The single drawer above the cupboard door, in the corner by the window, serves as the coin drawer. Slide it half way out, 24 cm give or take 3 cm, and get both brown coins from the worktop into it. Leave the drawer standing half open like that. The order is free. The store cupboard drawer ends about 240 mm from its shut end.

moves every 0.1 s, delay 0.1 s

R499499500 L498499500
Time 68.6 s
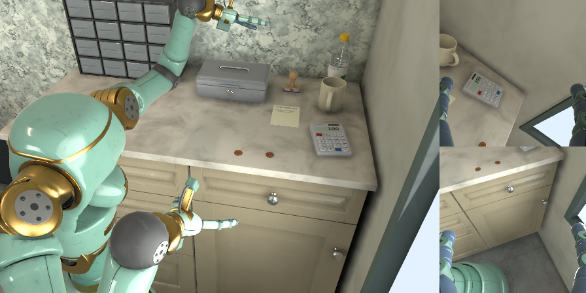C537 R497610354541551575587501451083t500451596i500549597e453639295 L526579480595531503516458411083t500550596i500451597e462622496

R499503499e496499496 L499502500
R499510499e490499489 L500510499e509514496
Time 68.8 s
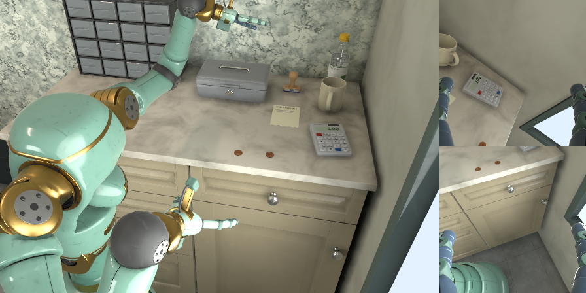C537 R497610354541551575587501451083t500450596i500549597e453639295 L526579480595531503516458411083t500550596i500451597e462622496

R499517499e488503486 L499517499e515524494
R499520499e490507488 L499519499e515526494
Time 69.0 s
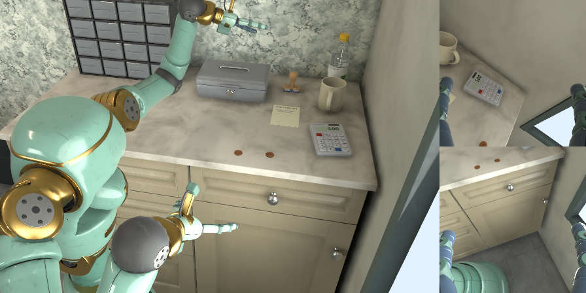C537 R497614353541551575587501451083t500450596i500549597e450639292 L526584480595531503516457411083t500550596i500451597e465628495

R498518500e492507491 L498518499e513523494
R498511500e494502493 L497511500e513517494
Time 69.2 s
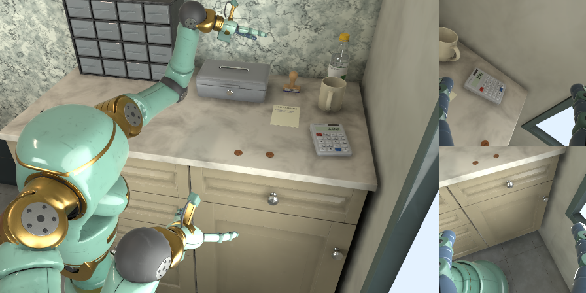C537 R497619353541551575587501451083t500450596i500549597e448641289 L526588480595531503517458411083t500550596i500451597e468633493

R498503500e495497495 Le510508495
hold
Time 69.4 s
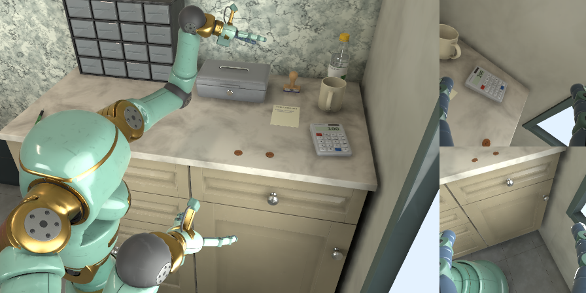C537 R497620353541551575587501451083t500450596i500549597e447641289 L526589480595531503516457411083t500550596i500451597e469635493

hold
hold
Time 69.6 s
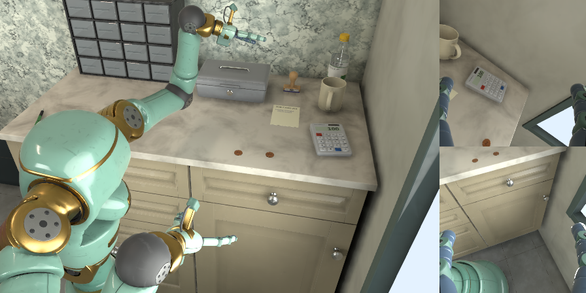C537 R497619354541551575587501451083t500450596i500549597e446640288 L525589480595531503516458411083t500550596i500451597e471635492

hold
R502505506500499498500t500506500i500491500
R505511514499498497500t500512500i500488500
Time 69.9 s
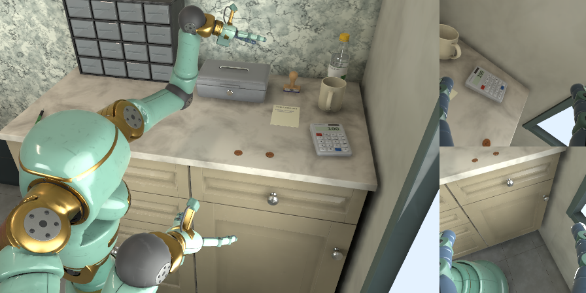C537 R497620354541551575587501451083t500451596i500549597e447641289 L526589480595531503516458411083t500550596i500451597e471635492

R510519524498497495500t500511500i500489500
R514525532498496493500t500509499i500496499
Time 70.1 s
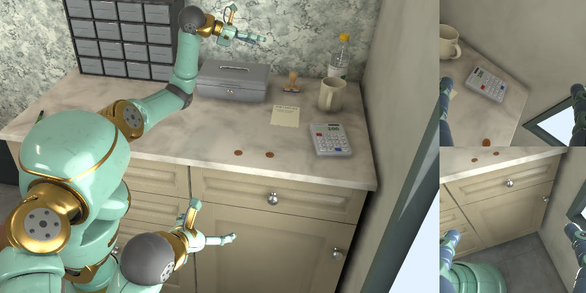C537 R498622356541551576588499453074t500457597i500541597e448642289 L526589480595531503516458411083t500550596i500451597e471635492

R516528536498496492500t500505500i500496500
R517529537497496492500t500502500i500496500
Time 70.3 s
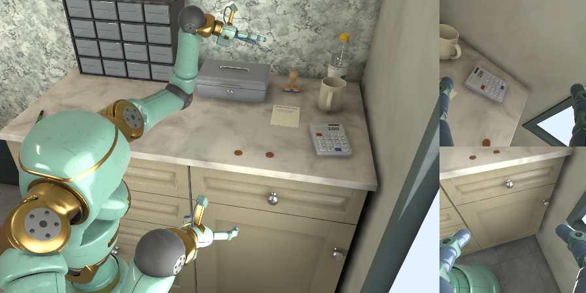C537 R502629365542549576590492456061t500464596i500537597e455648295 L526589480595531503517458411083t500550596i500451597e471635492

R516529537497496492500t500509501i500477498
R516529536497496492500t500500499i500498500
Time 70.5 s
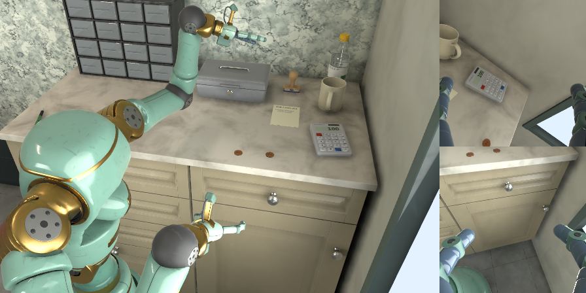C537 R505634372542549576590488458059t500465597i500535597e458650298 L526589480595531503517458411083t500550596i500451597e471635492

R516530536497496493500t500504500i500493500
R516531536498495493500t500497499i500509500
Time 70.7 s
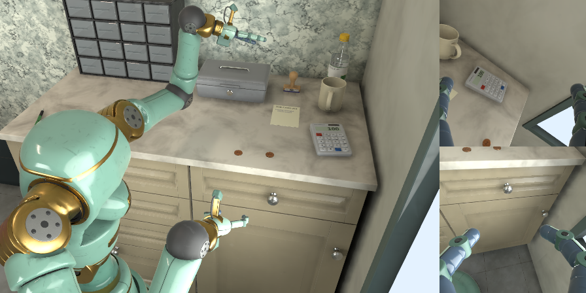C537 R509640380543548577590481462043t500470597i500524597e462655303 L526589480595531503517458411083t500550596i500451597e471635492

R516531535498495492500t500498500
R516531535497496492500
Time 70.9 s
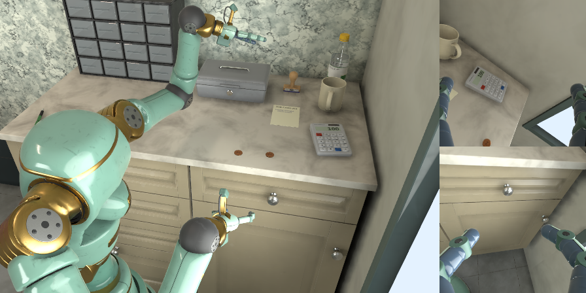C537 R513647388542547577591476465047t500469597i500527597e465659310 L526589480595531503517458411083t500550596i500451597e471635492

R515531534497496492500
R515532534497496492500
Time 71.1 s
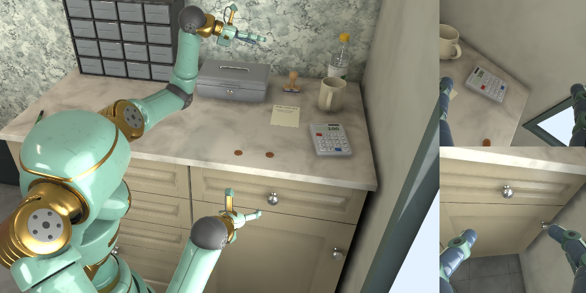C537 R517654396542546578590470469054t500467596i500532597e467663316 L526589480595531503517458411083t500550596i500451597e471635492

R515533533497495492500i500501500
R515532533498495492500
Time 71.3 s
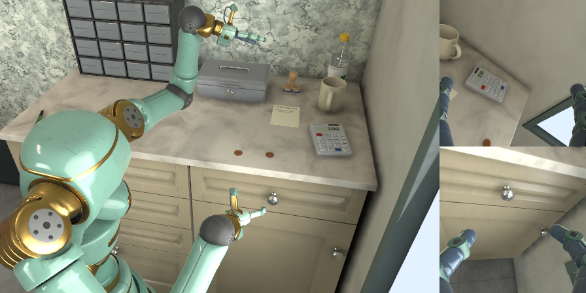C537 R520661403543546578589464473055t500467596i500532597e468666322 L526589480595531503517458411083t500550596i500451597e471635492

R516532534498496492500
R516531535498496492500
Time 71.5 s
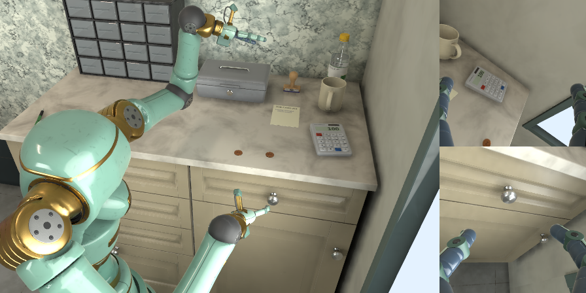C537 R524669411542545579588458477055t500467596i500533597e470668328 L526589480595531503517458411083t500550596i500451597e471635492

R517529535498497494500
R517525534
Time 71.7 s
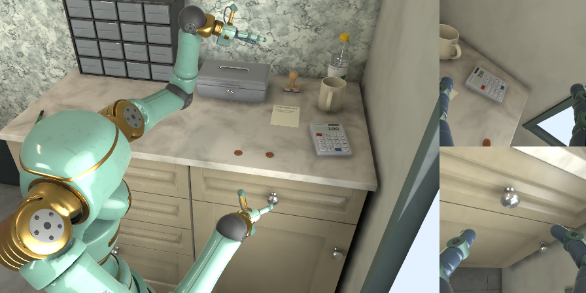C537 R528676419542543580586453480055t500467596i500533597e471669335 L526589480595531503517458411083t500550596i500451597e471635492

R513517527499499499500
R508510518500500499500
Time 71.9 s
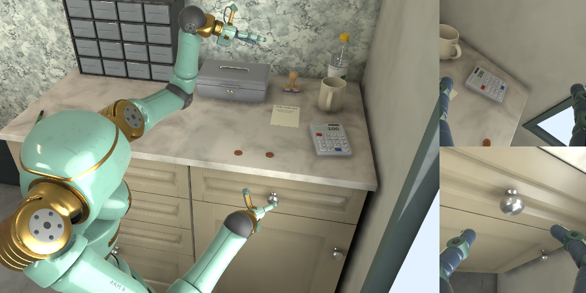C537 R532682427542543580585451482055t500467596i500533597e474669343 L526589480595531503517458411083t500550596i500451597e471635492

R504504508
R500501502500500500500
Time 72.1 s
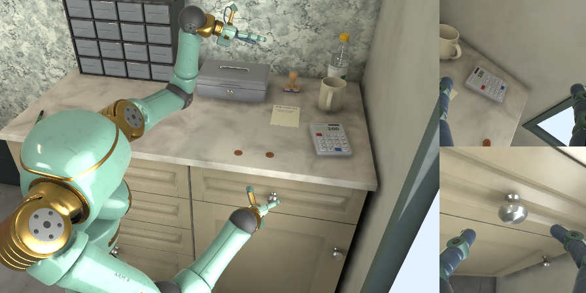C537 R534684431542543580585450482055t500467596i500533597e475668348 L526589480595531503517457411083t500550596i500451597e471635492

hold
hold
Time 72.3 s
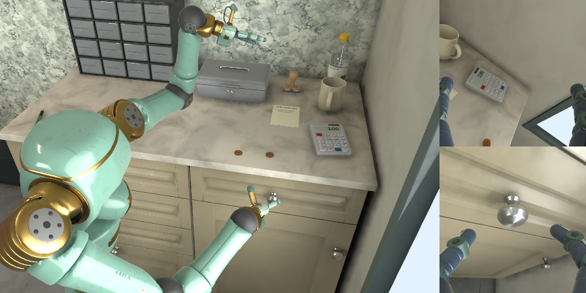C537 R534685432542543580585450482055t500467596i500533597e475667349 L526589480595531503517458411083t500550596i500451597e471635492

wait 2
R498498499
R498498498
hold
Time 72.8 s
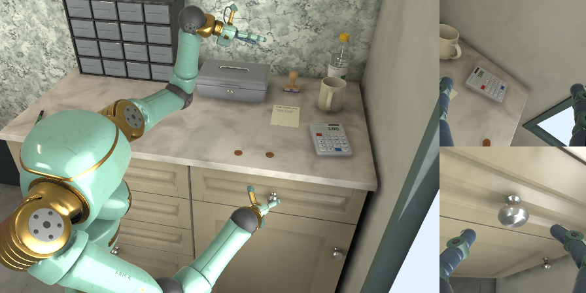C537 R534684432542543580585450482055t500467596i500533597e475668349 L526589480595531503517458411083t500550596i500451597e471635492

hold
hold
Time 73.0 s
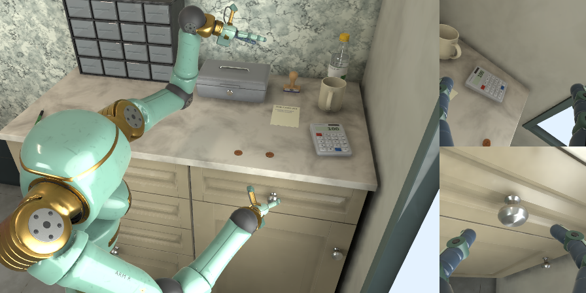C537 R534684431542543580585450482055t500467596i500533597e475668349 L526589480595531503517458411083t500550596i500451597e471635492

R500500503t500505500i500495500
R502503507
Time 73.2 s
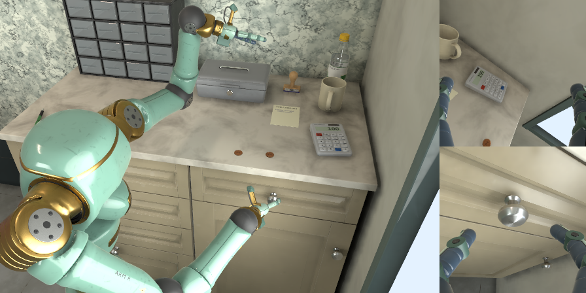C537 R534684431542543580585450482055t500467596i500533597e475668349 L526589480595531503517458411083t500550596i500451597e471635492

R505506512i500495500
R508508517i500497500
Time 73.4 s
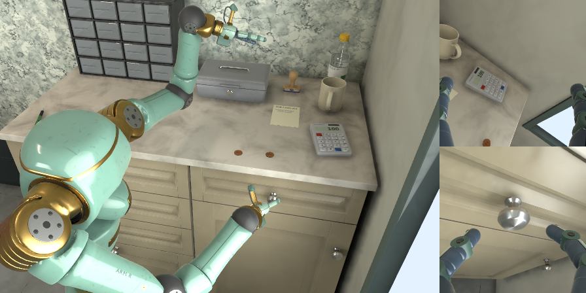C537 R536686435542543580585450482047t500471596i500529597e476667352 L526589480595531503517458411083t500550596i500451597e471635492

R509509518t500501500
R508509518t500497500
